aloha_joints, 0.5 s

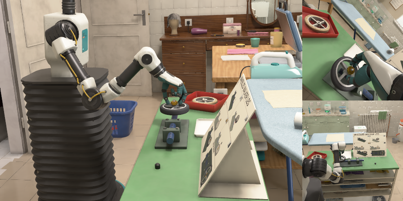R joints 32 16 108 22 -97 -4, 553 -286 111, 1 -1 -100, 98 20 0, 35, tips 15 22 124, 23 72 125, 7 72 126, -9 40 65, -21 39 59. Torso joints 281. Base. Camera 717 -1854 588, -16 95 -29, 99 15 -4
[0.562, 0.281, 1.880, 0.386, -1.691, -0.073, 0.37, 0.015, 0.022, 0.124, 0.023, 0.072, 0.125, 0.007, 0.072, 0.126, -0.009, 0.040, 0.065, -0.021, 0.039, 0.059, 0.281, 0.000, 0.000, 0.000]

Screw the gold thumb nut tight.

[0.678, 0.436, 1.690, 0.933, -1.766, -0.610, 0.23, 0.015, 0.026, 0.124, 0.023, 0.063, 0.125, 0.007, 0.063, 0.125, -0.009, 0.040, 0.065, -0.021, 0.039, 0.059, 0.281, 0.000, 0.000, 0.000]
